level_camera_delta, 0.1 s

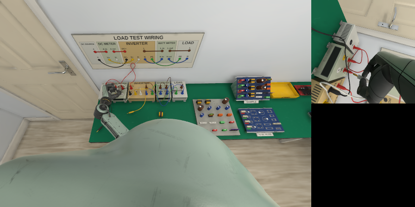R -271 732 519, 57 41 71, -78 0 63, 0, tips 23 44 128, 25 67 131, 8 54 75, -13 52 67. Base. Head 15 61. Camera 884, 0 88 48, 100 0 0

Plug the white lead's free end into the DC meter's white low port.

R505507517508501494501t504521487i505480486m500500500r500500500 B500500500 E501500
